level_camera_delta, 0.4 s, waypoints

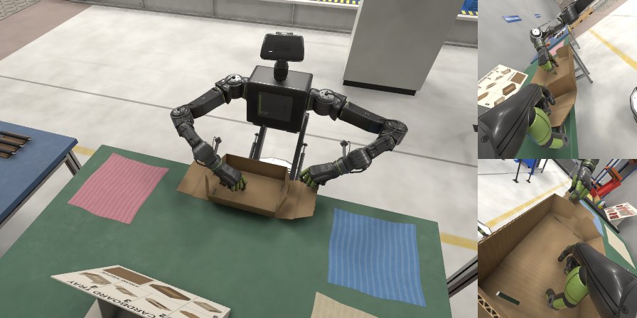R -40 1001 774, 2 100 -1, 95 -2 -31, 42, tips 15 8 118, 15 87 121, 6 44 74, -10 40 66, -22 39 59. L 270 962 754, -25 97 0, 97 25 0, 25, tips 17 -19 106, 17 -74 107, 6 -43 74, -10 -40 66, -21 -39 59. Base. Camera 1014, -1 73 68, 100 2 0

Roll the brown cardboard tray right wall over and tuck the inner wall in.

R498513501502500503501t501500500i500499501m500500500r500500499l500500500 L497495500500501498499t501499500i500500500m500500501r500500501l501500500
